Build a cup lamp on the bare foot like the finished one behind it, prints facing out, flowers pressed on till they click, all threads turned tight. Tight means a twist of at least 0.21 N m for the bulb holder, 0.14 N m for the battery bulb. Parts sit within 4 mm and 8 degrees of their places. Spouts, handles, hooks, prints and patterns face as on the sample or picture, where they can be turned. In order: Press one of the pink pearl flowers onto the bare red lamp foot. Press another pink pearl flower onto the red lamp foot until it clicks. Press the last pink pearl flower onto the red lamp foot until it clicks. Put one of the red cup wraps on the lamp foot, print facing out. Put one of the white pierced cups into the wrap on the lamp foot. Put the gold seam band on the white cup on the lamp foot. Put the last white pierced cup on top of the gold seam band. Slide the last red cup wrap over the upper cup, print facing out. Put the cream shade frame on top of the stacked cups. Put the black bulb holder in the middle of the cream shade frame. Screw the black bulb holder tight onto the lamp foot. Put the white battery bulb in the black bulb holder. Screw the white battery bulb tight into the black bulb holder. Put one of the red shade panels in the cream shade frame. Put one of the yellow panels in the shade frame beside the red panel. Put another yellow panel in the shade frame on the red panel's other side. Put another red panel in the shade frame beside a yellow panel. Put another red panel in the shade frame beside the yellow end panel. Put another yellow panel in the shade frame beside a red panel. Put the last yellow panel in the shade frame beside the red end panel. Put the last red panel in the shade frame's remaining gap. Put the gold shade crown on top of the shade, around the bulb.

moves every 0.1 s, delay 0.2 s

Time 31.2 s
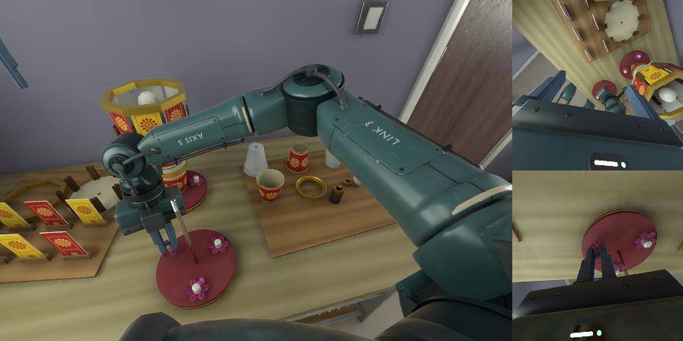C541 R453608306509598480590500544013e520535326 L403531318500600500559500581110e400489244 E476541

hold
R500501500
R500505500
R500510500500500501500
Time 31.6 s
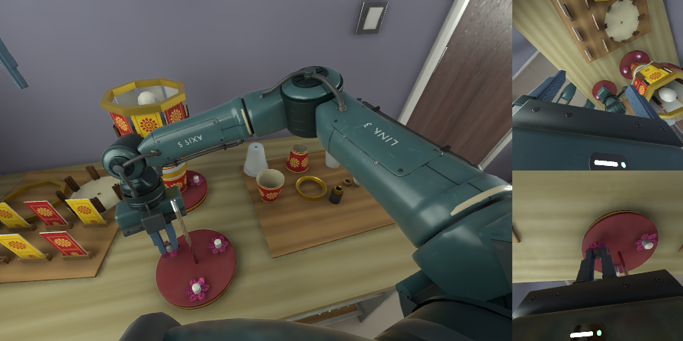C541 R453608307509598480590500544014e520535326 L403531318500600500559500581110e400489244 E476541

R500511500500500501497
R501510500500500500490
R500509500
R500509500
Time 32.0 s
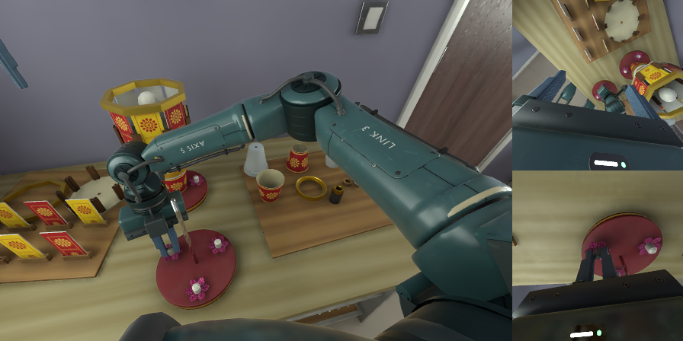C541 R453612307508598481590501544014e520537326 L403531318500600500559500581110e400489244 E476541

R500509501
R500510501
R500510500
hold
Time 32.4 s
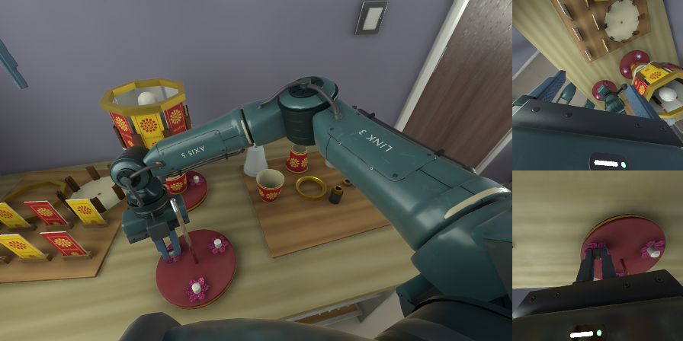C541 R453614307509598480590501544014e519538326 L403531318499600500559500581110e399489244 E476541

hold
R500506500e498498499
R499502500501500500516e498496499
hold
hold
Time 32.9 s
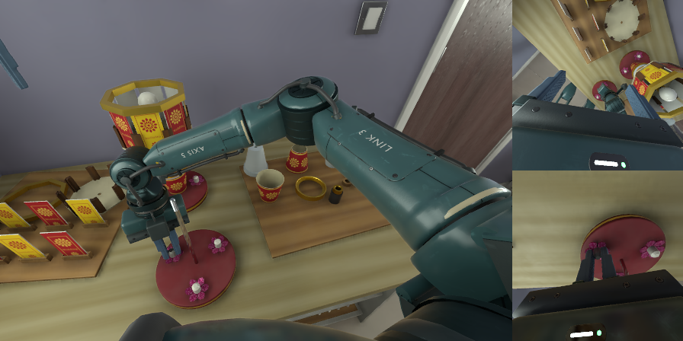C541 R453613307509598480590501544014e519537326 L402530318500600500559500581110e400489244 E476541

R498501499
R499500499
R499493499
R500484500
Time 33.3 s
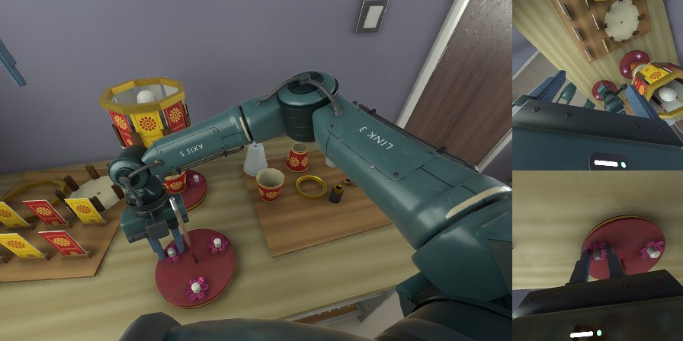C541 R453613307509598481590500544030e519536326 L403530318500600500559500581110e400488244 E476541

R503470503503500501500
R507460508506499502496
R516454516511498503500
R524453523516498504500
